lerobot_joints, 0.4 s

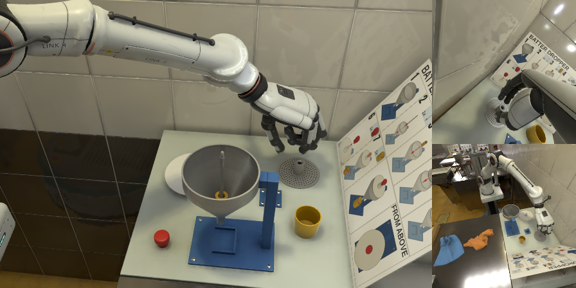R joints -29 44 74 -50 33 51, 791 350 926, 11 1 -99, 99 3 11, 29, tips 21 41 177, 34 92 178, 9 92 178, -14 57 94, -30 56 84. Torso joints 517. Base. Camera 623 -410 1621, -1 74 -67, 100 0 -1
{"j1.pos": -29.4, "j2.pos": 44.2, "j3.pos": 74.1, "j4.pos": -50.2, "j5.pos": 32.7, "j6.pos": 51.0, "grip.pos": 22, "thumb_x.pos": 21.2, "thumb_y.pos": 41.3, "thumb_z.pos": 176.6, "index_x.pos": 33.9, "index_y.pos": 91.8, "index_z.pos": 178.0, "middle_x.pos": 9.0, "middle_y.pos": 92.4, "middle_z.pos": 177.7, "ring_x.pos": -13.9, "ring_y.pos": 57.0, "ring_z.pos": 93.6, "little_x.pos": -29.9, "little_y.pos": 55.5, "little_z.pos": 84.2, "t1.pos": 517.1, "forward.pos": 0.0, "left.pos": 0.0, "turn_left.pos": 0.0}

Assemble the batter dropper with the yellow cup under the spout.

{"j1.pos": -29.1, "j2.pos": 44.9, "j3.pos": 73.0, "j4.pos": -50.8, "j5.pos": 34.1, "j6.pos": 51.5, "grip.pos": 22, "thumb_x.pos": 20.9, "thumb_y.pos": 41.3, "thumb_z.pos": 176.6, "index_x.pos": 33.9, "index_y.pos": 91.3, "index_z.pos": 178.0, "middle_x.pos": 9.0, "middle_y.pos": 91.9, "middle_z.pos": 177.7, "ring_x.pos": -14.0, "ring_y.pos": 57.2, "ring_z.pos": 93.1, "little_x.pos": -29.7, "little_y.pos": 55.5, "little_z.pos": 84.0, "t1.pos": 517.1, "forward.pos": 0.0, "left.pos": -0.2, "turn_left.pos": 0.0}
